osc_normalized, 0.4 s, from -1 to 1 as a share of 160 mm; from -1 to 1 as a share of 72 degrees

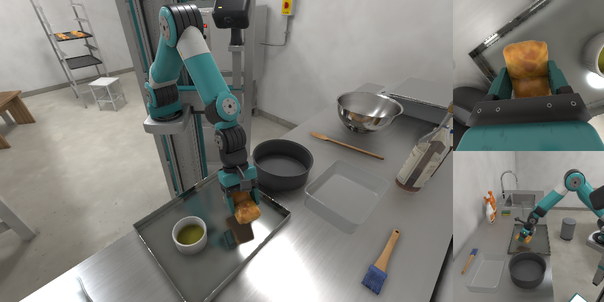R 644 221 74, 36 18 -91, 44 -90 0, 63. Camera 1044 216 563, -79 -7 -61, -6 100 -4

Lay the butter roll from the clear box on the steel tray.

[0.001, -0.042, -0.244, 0.001, -0.001, -0.004, -0.34]
